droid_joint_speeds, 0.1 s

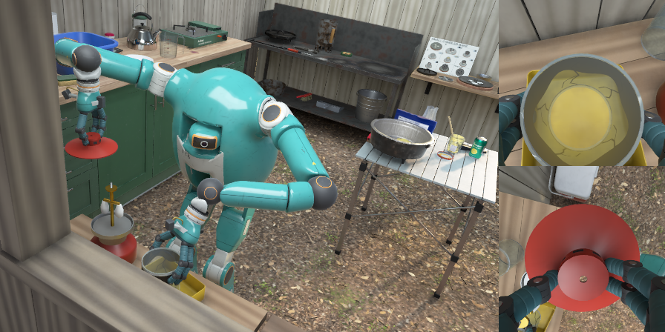R joints 111 69 -65 106 109 -102 -132, 444 -183 321, -1 -1 -100, -95 -30 1, 45, tips 0 -31 145, 12 31 146, -12 31 146. L joints 65 66 -52 113 -129 63 -43, 566 199 114, 56 -18 -81, -31 -95 0, 96, tips 0 58 146, 12 -56 147, -12 -56 147. Torso joints 446. Base. Camera 1249 728 912, -79 -38 -48, -49 86 13

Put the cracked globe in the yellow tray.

[0.00, 0.00, 0.00, 0.00, 0.00, 0.00, 0.00, 0.76, 0.000, 0.000, 0.000, 0.000, 0.000, 0.000, 0.000, 0.000, 0.000, -0.11, -0.08, -0.06, -0.09, -0.16, -0.12, 0.01, 0.35, 0.000, 0.000, 0.000, 0.000, 0.000, 0.000, 0.000, 0.000, 0.000, 0.000, 0.000, 0.000, 0.00]
